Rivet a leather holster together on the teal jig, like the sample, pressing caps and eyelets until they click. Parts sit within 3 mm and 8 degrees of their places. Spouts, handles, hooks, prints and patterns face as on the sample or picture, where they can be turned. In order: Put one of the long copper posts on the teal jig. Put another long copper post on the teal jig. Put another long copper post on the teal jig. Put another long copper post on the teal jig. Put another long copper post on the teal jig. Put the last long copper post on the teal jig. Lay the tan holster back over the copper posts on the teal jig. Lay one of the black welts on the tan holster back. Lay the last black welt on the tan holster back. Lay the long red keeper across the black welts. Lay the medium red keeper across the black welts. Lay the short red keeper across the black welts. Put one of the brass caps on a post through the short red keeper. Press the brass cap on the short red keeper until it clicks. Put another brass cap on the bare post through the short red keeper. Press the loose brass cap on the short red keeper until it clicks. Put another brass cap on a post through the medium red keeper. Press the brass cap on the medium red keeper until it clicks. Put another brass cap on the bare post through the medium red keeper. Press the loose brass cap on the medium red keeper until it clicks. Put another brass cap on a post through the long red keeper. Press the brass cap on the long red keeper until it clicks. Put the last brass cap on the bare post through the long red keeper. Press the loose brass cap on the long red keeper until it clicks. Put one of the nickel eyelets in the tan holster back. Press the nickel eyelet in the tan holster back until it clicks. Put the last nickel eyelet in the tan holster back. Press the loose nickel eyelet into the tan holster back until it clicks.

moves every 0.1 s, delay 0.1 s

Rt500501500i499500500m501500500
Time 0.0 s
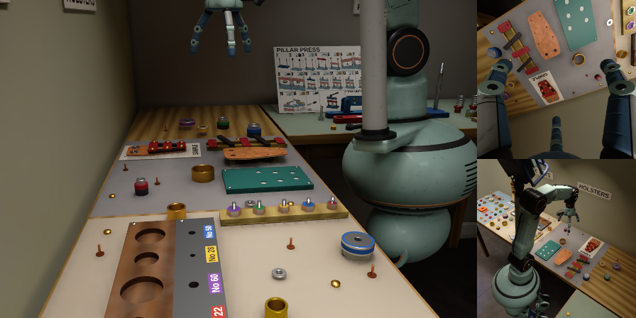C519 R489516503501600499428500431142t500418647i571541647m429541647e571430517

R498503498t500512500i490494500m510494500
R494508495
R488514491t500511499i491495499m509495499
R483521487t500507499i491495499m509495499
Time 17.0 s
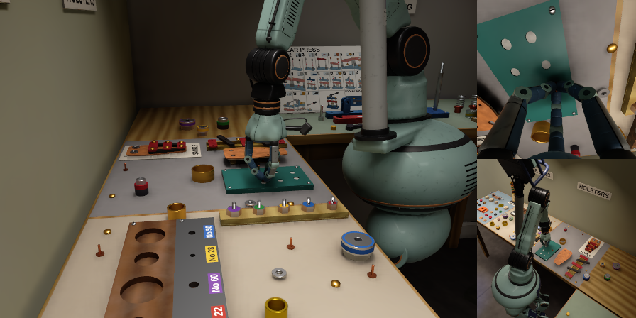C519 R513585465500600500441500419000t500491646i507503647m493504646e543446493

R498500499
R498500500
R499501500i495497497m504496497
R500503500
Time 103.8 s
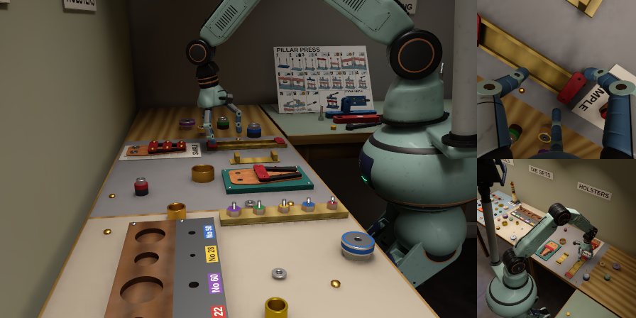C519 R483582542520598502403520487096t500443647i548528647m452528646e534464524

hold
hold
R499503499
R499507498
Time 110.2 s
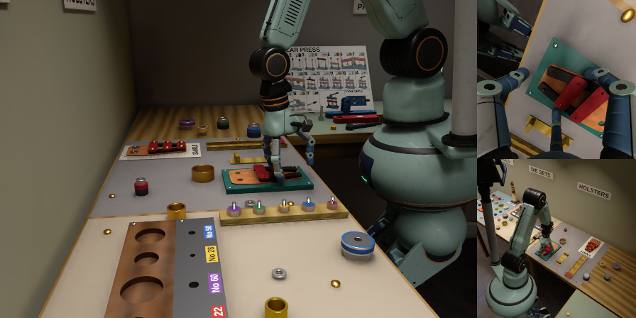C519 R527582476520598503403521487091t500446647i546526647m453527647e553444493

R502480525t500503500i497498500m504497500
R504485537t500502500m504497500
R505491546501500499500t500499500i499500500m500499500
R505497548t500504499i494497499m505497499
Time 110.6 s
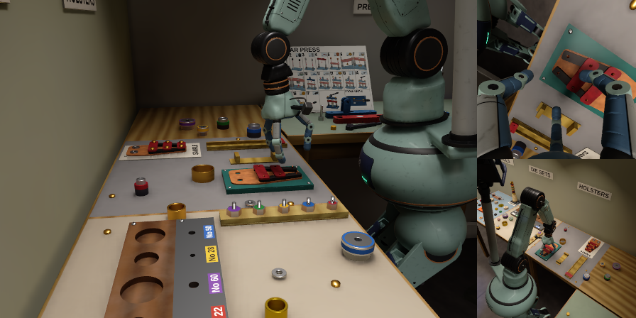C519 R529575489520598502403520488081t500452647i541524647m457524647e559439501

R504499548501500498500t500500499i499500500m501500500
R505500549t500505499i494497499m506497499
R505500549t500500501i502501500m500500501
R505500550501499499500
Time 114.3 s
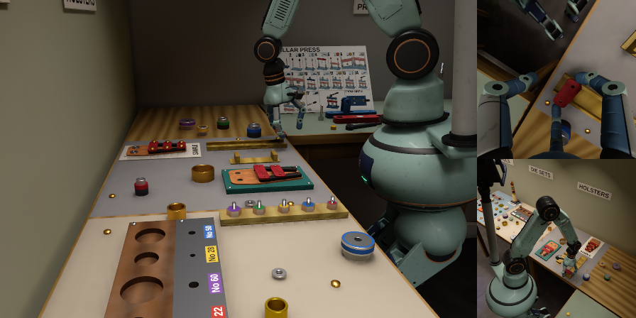C519 R533577543524597504404525488067t500459646i536521647m463521646e558441522

R497488452
R496496449
R496500447
R498500447499499500500
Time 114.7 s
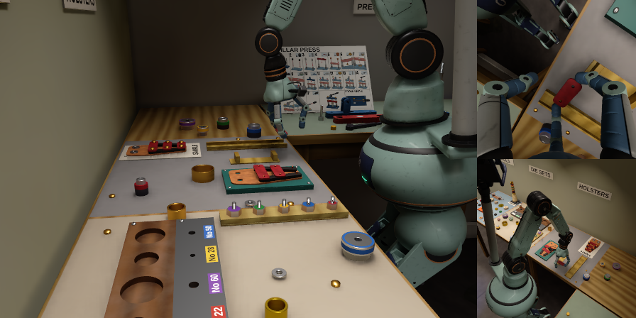C519 R532574521525597505404525488067t500459646i536521647m464520646e561438512

R500500447m502500500
R501501447i498500500m502500501
R503501447
R505501447
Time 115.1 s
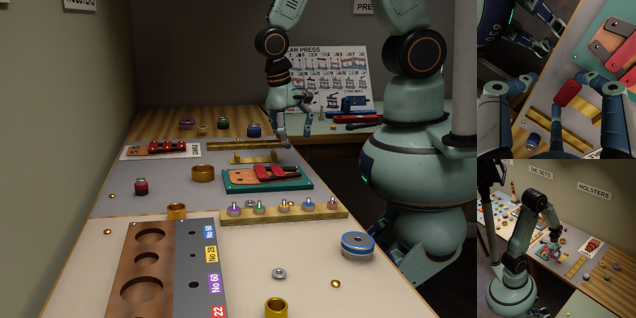C519 R533574498525597505404525487067t500459646i536521647m464521647e561438503

R507505450m502500500
R508510454i498499500
R506515469
R503517483m502500499
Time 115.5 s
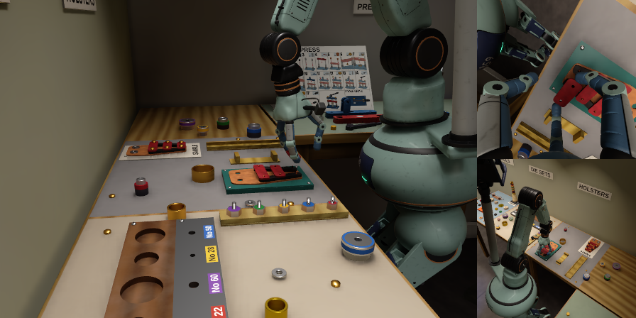C519 R537577479525597505404525487066t500459646i536521647m464521647e558440495

R501513493
R500507498
hold
R500501500
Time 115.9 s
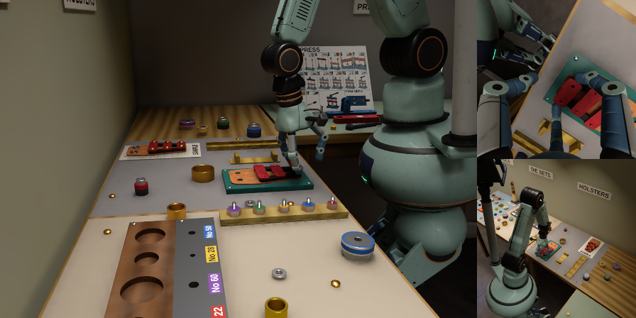C519 R537581477525597505404525487066t500459646i536520647m464521647e555442493

hold
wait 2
R500502501501499500500
R499504501i497500500
R499504500
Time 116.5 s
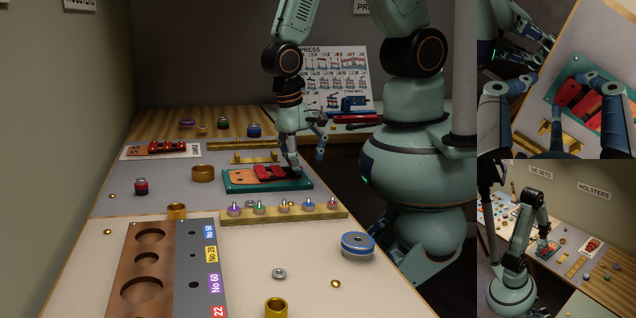C519 R537582478525597505404525486066t500459646i536520647m464521647e554443492

R500504500
R500505500m502500499
R500505500t500494500i503503499m497503499
Ri504503499m496503499
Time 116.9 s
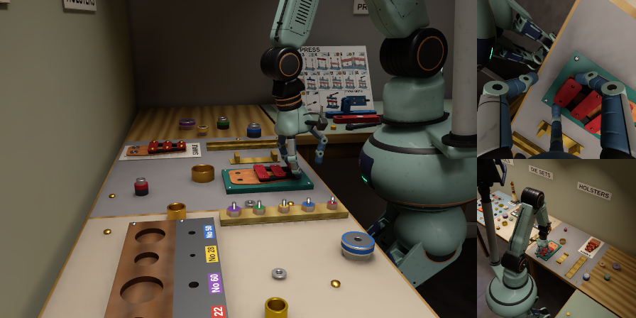C519 R537584478525597506404525486066t500459646i536521647m464521646e553444492

Ri504503499m495503499
Ri503501500m497501500
hold
Rm500500501
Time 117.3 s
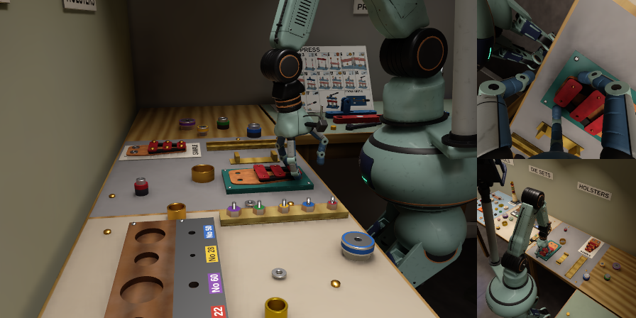C519 R537584478525597506404525486078t500453646i540524646m459524646e553444492

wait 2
R500496500
R500491500
R500484500
R500480500
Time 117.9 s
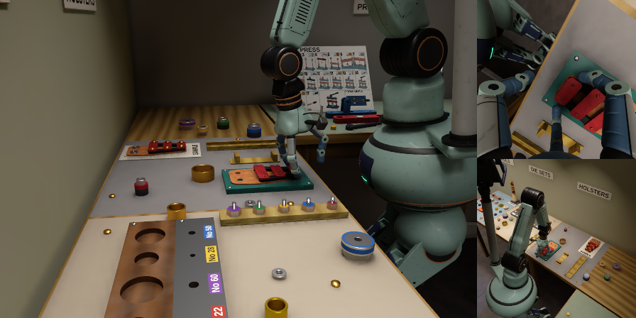C519 R537581478525597506404525486077t500453646i540524646m460524647e556442493

R500481500
R500486500
R500493500
hold
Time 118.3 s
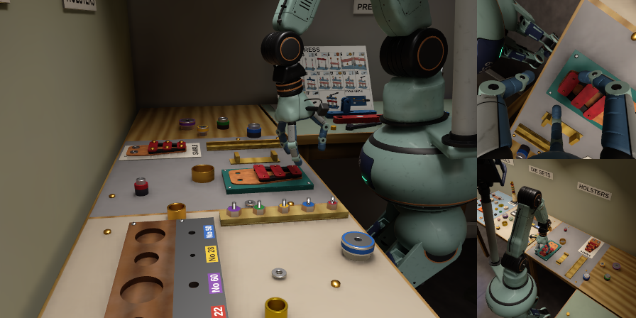C519 R537574478525597505404525486077t500453646i540523646m460524647e561438495

R500500500
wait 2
Rt500498501i502501501m498501501
Rt500490502i509505502m491505502
Rt500478503i520511502m480511502
Rt500473501i526515500m474514500
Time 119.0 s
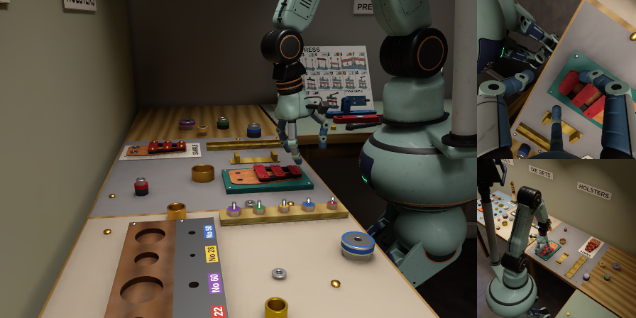C519 R537574478525597505404525486089t500447648i545526648m455527648e561438495

Rt500476498i522513498m478512498
Rt500485497
Rt500492498
hold
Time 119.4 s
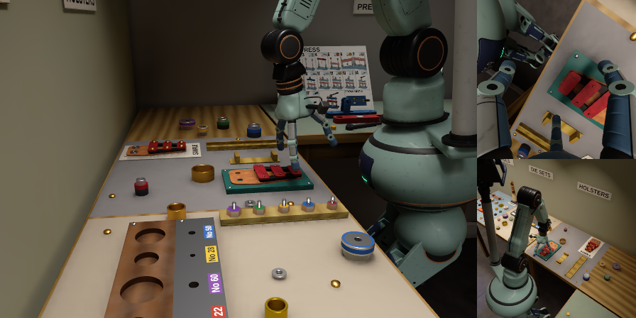C519 R537574478525597505404525486142t500419647i570541647m430540647e561438495

Rt500499500
Rt500501500
R499500503t500513500i490494500m510495500
R498500510501501500500
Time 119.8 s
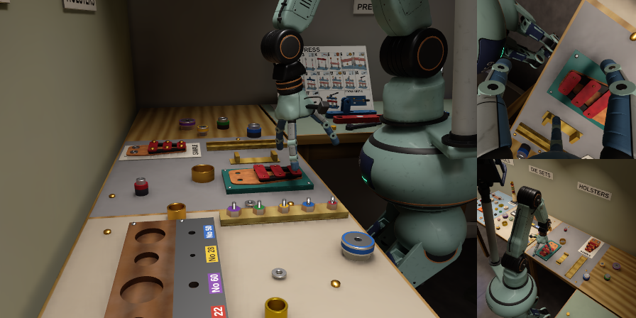C519 R537574478525597505404525486142t500418647i570541647m430540647e561438495

R496500521501504501500t500511500i491494500m509495500
R494501532500506503500t500507499i491495499m508495499
R494501540500507504500t500506500i491494500m509495500
R494501542500507504500t500505500i490495500m509495500
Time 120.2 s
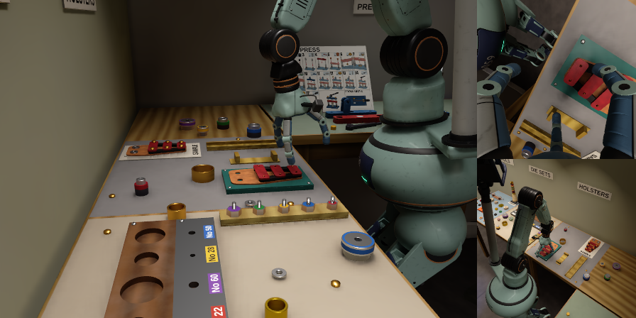C519 R534574489522597504403523493116t500433647i557533647m443533647e562437501

R495501544501507504500t500506500i490494500m510494500
R495502545501507504500t500507500i490494500m509494500
R496501544501508504500t500508500i490494500m509494500
R497501544501508504500t500508500i490494498m510494499
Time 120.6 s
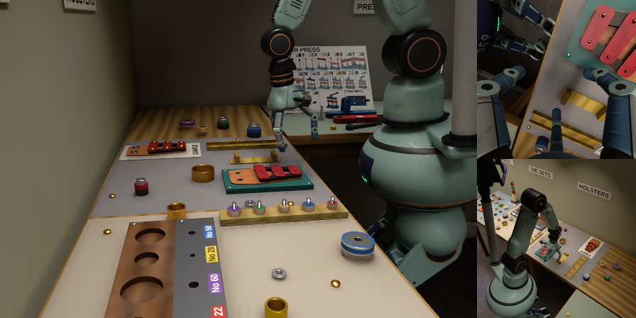C519 R532575508517599502402517504094t500440647i545526647m454526647e563437509

R498501545501507504500t500508500i490494494m510495496
R499501544501507503500t500508500i490494490m510494491
R499501545502508504500t500508500i489494488m512494487
R499501544502508504500t500511494i490495491m510494489
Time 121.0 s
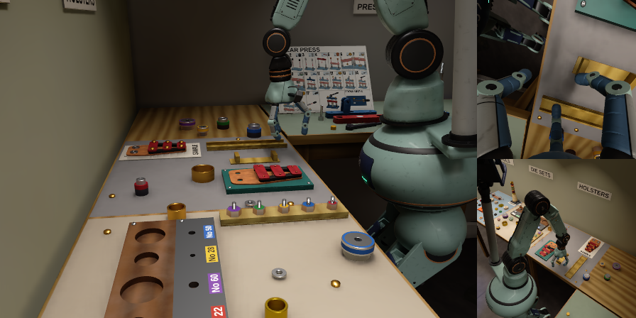C519 R530576528512599500402511515067t500450647i532518639m467519641e564437517

R500501545501507504500t500512491i491495495m509495494
R500501545501507504500t500512489i491495498m509495498
R500502545501508504500t500513491i495497500m505497500
R500505544501508503500t500510494i496497500m505497500
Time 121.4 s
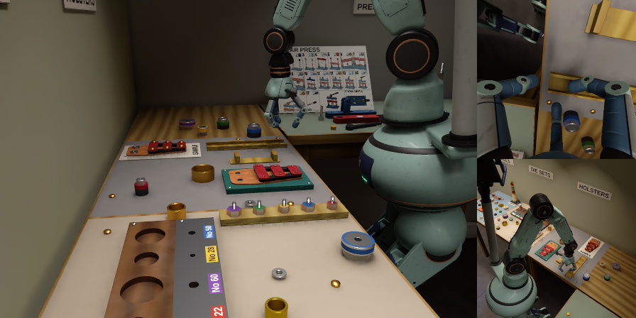C519 R530576548505600500404505527040t500465637i521512633m478513633e564438526

R499512540501507503500t500507497i497498500m504498500
R499521535501506503500t500505499
R500526526501504502500t500504500
R500525514t500505500
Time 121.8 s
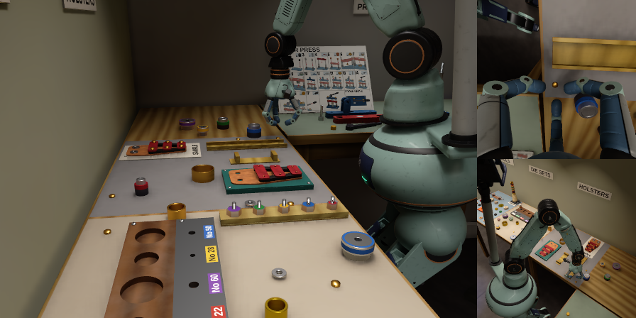C519 R529583564501600500407501537028t500475633i518510633m482510633e559445537

R500518505t500503499i498499499m502499499
R500509500t500504498i495497497m505497497
R500504499t500501499i498499499m502499499
Rt500503499i496498498m504498498
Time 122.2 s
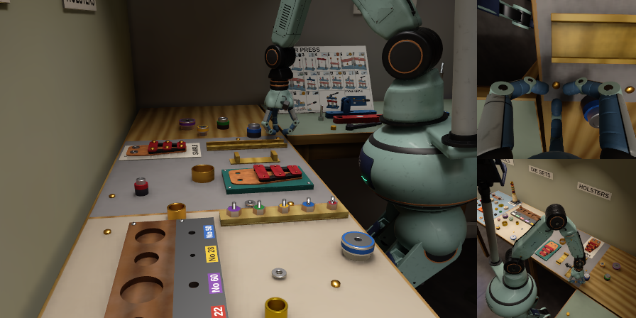C519 R529589567500600500407500537020t500479631i515508631m485509631e555448540

Rt500500502i503502502m497501502
hold
hold
R500503500t500504500i498499501m502499501
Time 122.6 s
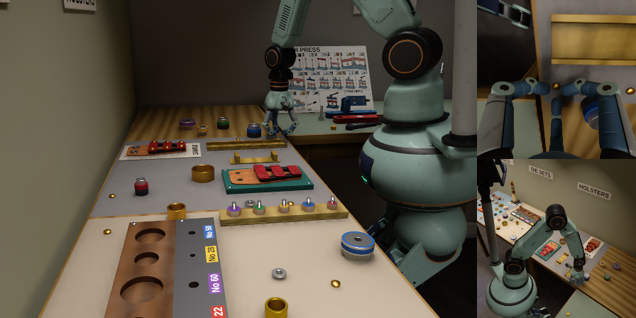C519 R529590566500600500407500537022t500480633i516509632m484509632e555448540

R501507500t500503498i497498498m504498498
R500510500t500504500i497498500m503499500
R500510500499500501500t500503498i496498497m504498497
R500506500t500499501i501500501m500500501
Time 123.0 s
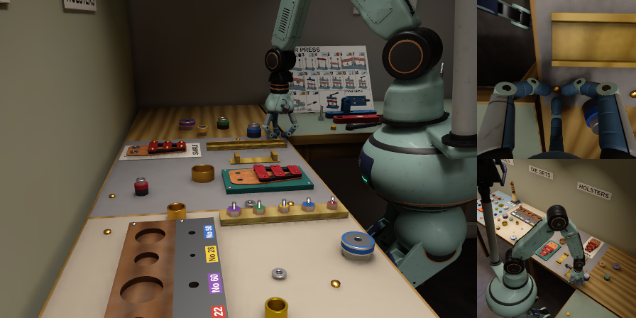C519 R529593566500600500407500537016t500483632i514508632m486508632e553451542

R500502500t500502499i496498498m504497498
R500501500t500500501i501501502m499501501
hold
Rt500504501i497498501m503498501
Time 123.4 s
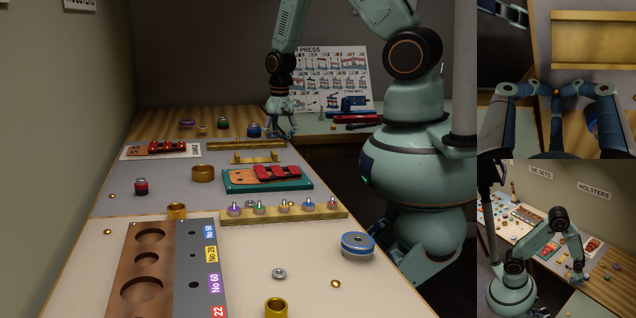C519 R530594566500600499407500537012t500485632i512507632m488507631e553451542

Ri497498501m503498501
Rt500504501i496498501
Rt500501499i498499499m501499499
Rt500502497i496497496m504497496
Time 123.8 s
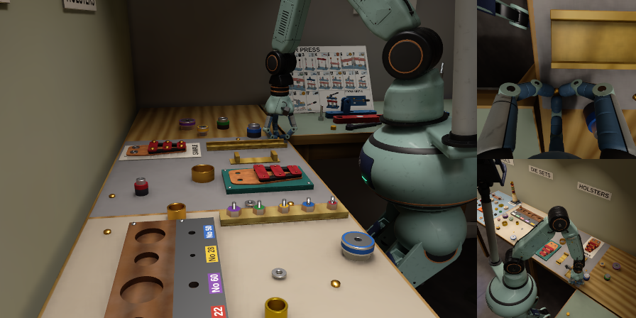C519 R530594566499600499407500537009t500487633i511507633m489506633e553451542

hold
Ri496498497m504498497
Rt500503499
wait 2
R500496500
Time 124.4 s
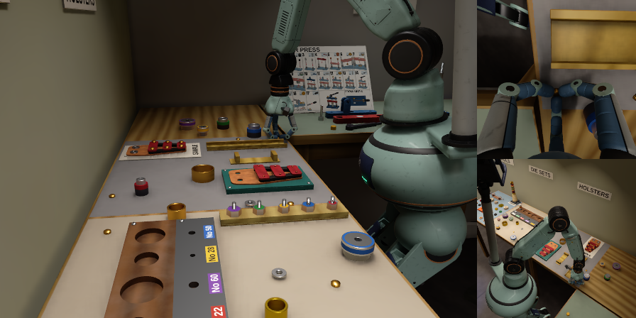C519 R530594566499600499407500537009t500487632i511506632m490506632e553451542

R500491499
R500482496
R500473491t500503498i496497497m504497497
R500470477500498500500
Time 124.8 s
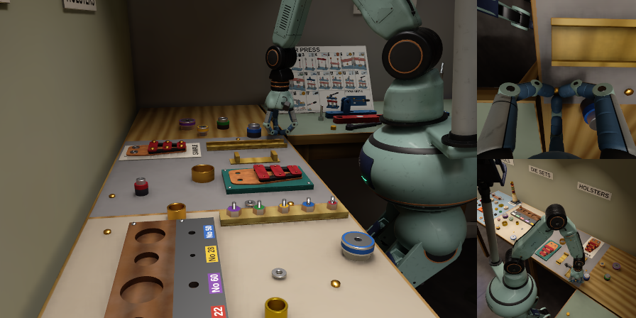C519 R529586564499600500407500537008t500487632i510506632m490506632e558446537

R501474463500497499500t500504497i494496496m506496496
R500483453500497499500
R500493448500497500500t500505496i493496495m507496495
R500499446500497500500t500506496i492496494m508495494
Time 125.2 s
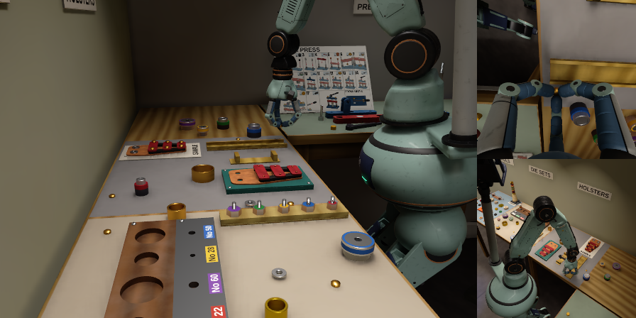C519 R530578545500600501405500533008t500487632i510506632m490506632e564438524

R500500447499497500500
R500500447499497500500t500507495i491495493m510494493
R500501447499497500500
R500501446499497500500
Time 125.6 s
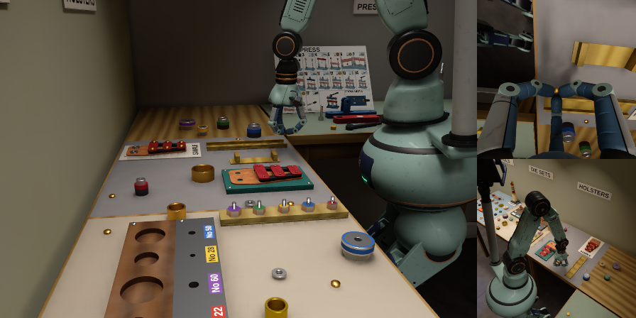C519 R530578521500600501404500528008t500487632i510506632m490506632e565436514

R500501446499497500500
R500501445499497500500
R501501446499497500500
R500504448499497500500
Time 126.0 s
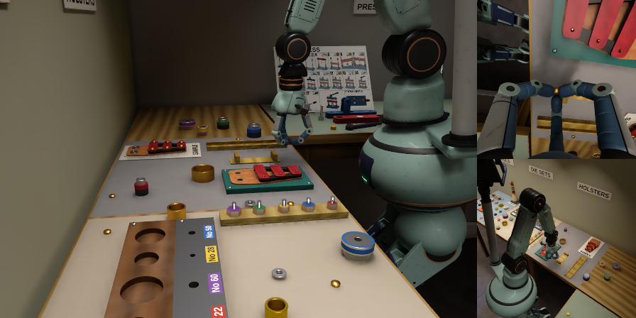C519 R531579498500600501403500524008t500487632i510506632m490506632e564436504

R500508451499497500500
R500513464
R500515478
R500512490
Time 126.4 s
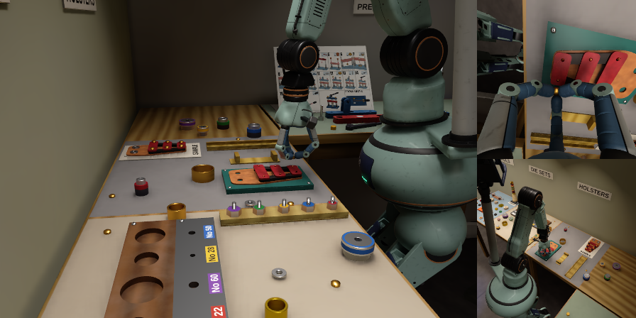C519 R531583482500600502402500521008t500487632i510506632m490506632e559439496

R499506497
R500503500
Rm510493492
hold
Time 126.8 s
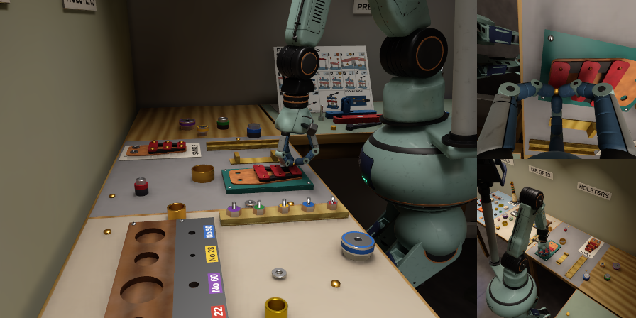C519 R531585481500600501402500521008t500487632i510506632m490506632e557440495

hold
hold
R500501501499499499500
hold
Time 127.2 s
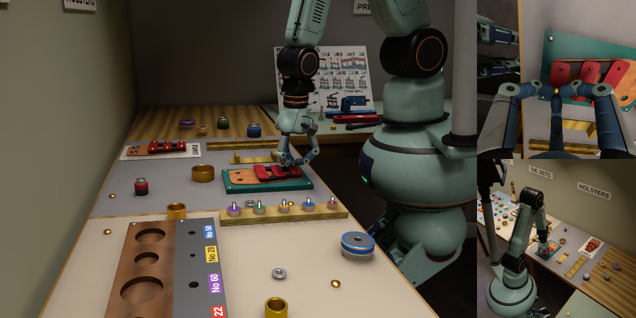C519 R531585481501600500402501521008t500487632i510506632m490506632e557441495

R500502501
R500503500
hold
R500501500t500506496i493496495m508495494
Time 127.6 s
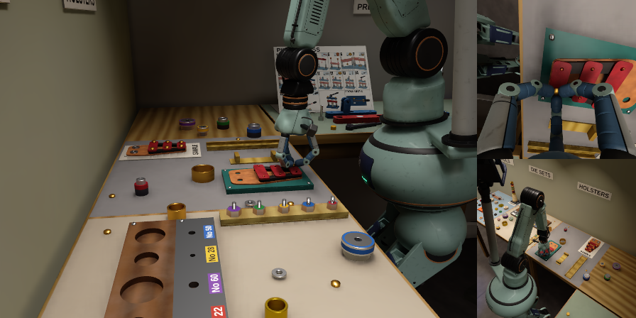C519 R531586482501600500402501520008t500487632i510506632m490506632e556441495

R500501500t500502499i497499499m503498498
Rt500499500i501501500m499501500
Rt500496500i503502500m497502500
Rt500495500i504502500m496502500
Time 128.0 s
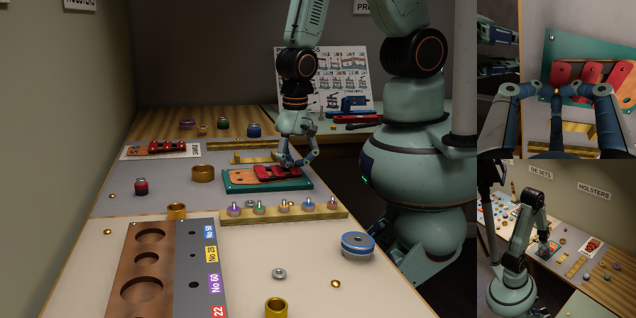C519 R531586482501600500402501520010t500486632i511507632m489506632e556441495

Rm496502500
Ri503501500
hold
Rm499501501
Rt500500501i501501501
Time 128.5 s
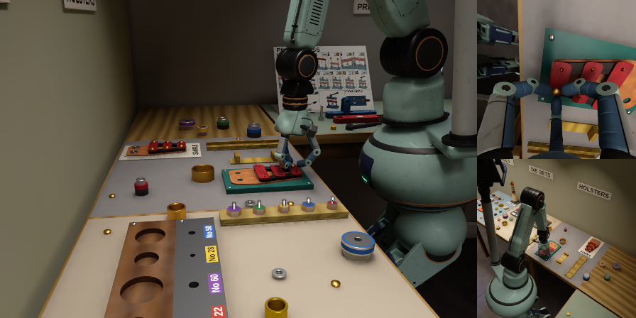C519 R531586482501600500402501520019t500482632i515509632m485509633e556441495

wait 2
R500495500500500501500
R500491500501500501500t500505500i496497500m504497500
R501493500
R500497500t500505500i495497500m505497500
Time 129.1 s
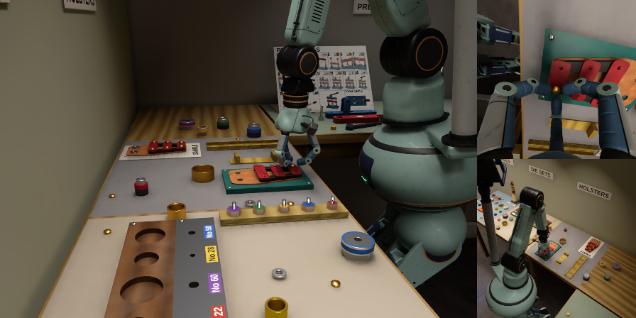C519 R531584482500600501402500520015t500485633i514508633m486508633e559440496

R500500500t500505500i495498500m505497500
R500501500t500505500i495498500m505497500
R500502500t500505500i495497500m505497500
R500503500t500505500i495497500m505497500
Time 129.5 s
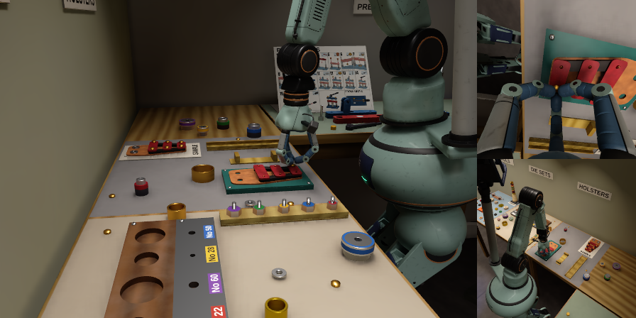C519 R531584482500600501402500520003t500491633i509505633m492504633e558440495

R500504500t500503499i497498499m502499499
R500505500t500503498i496498497m505498497
R500508500t500506496i492495494m509495494
R500511500t500512491i485491486m516491486
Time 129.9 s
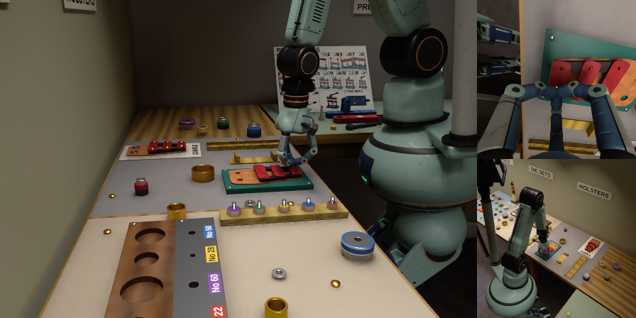C519 R531585482500600501402500520000t500493633i507504633m493504633e557441495

R500512500t500517487i478488479m522487479
R501515500i478488480
R501515500
R500513501t500515490i480488482m521487482
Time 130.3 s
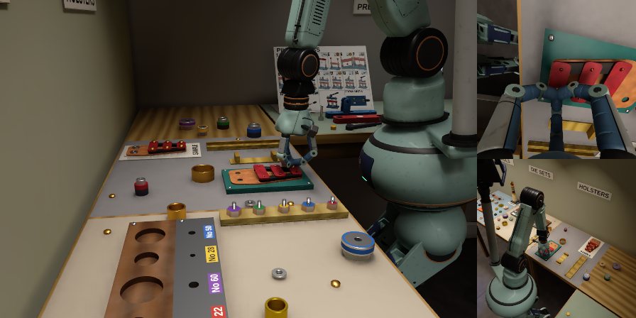C519 R531586481499600501402499520000t500495629i506504630m494504630e556441495

R500506501t500508494i486491489m515491489
R500498501t500495500i500499498m501499498
R500494501t500486503i510505502m490506502
R500492500t500486503i511506502m488507502
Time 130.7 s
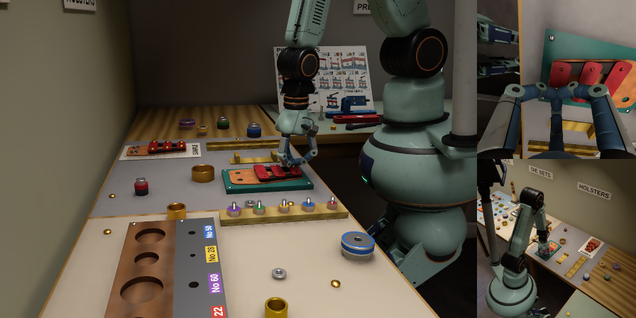C519 R531585482500600501402500520000t500492630i507504630m494503630e558440495

R500494500
R500498500i505503501
Rt500499500
hold
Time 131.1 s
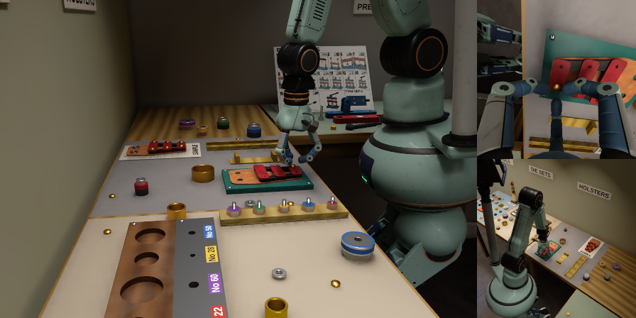C519 R532583482500600501402500520023t500480633i517509632m483510632e559439496

R500499499
R500495498
R499490494
R497489482500502500500
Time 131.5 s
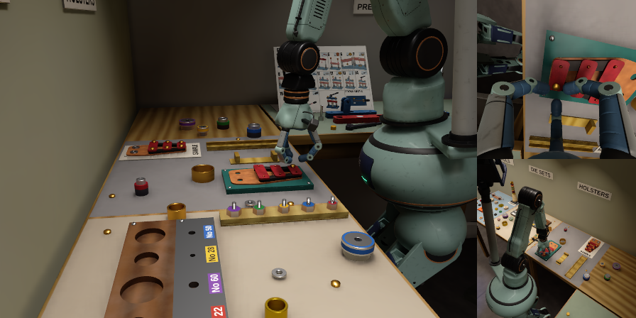C519 R531581480500600501402500520024t500480633i517510632m482510632e561438496

R496491469500504500500
R494495459500505500500
R493498453499505500500
R492502451499505500500
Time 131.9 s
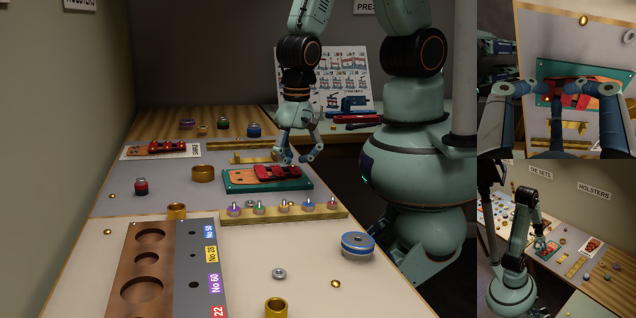C519 R529578463500600501404500527024t500480633i517510632m482510632e562439489

R493505453499506500500
R494513457499506500500
R494521464499505500500
R496524478499504500500
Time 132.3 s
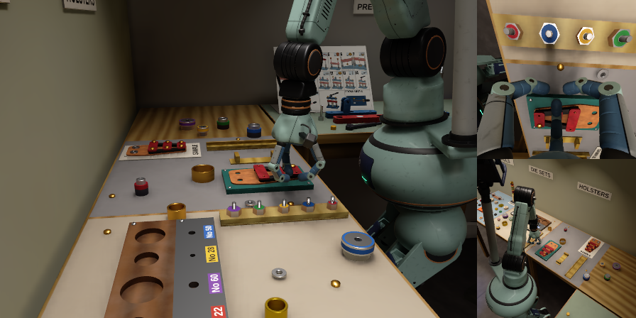C519 R526584445500600501406500535024t500480633i517510632m482510632e556446477

R499522490
R500514498
R500506500
hold
